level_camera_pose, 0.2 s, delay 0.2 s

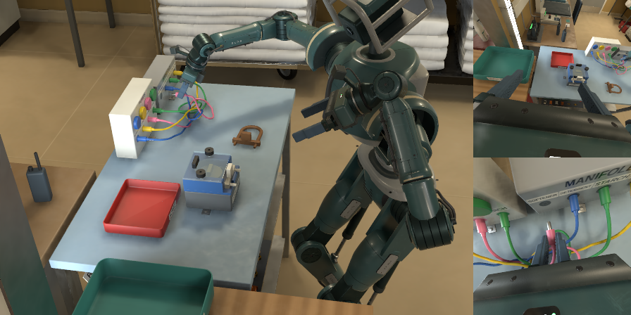R -234 1111 1878, -43 90 9, 19 0 98, 14. L 117 787 1177, -85 51 15, 24 12 96, 110. Base. Camera 1189, -2 60 80, 100 4 0
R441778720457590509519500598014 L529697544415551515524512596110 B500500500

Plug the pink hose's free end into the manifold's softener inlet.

R440779720457590509519500598000
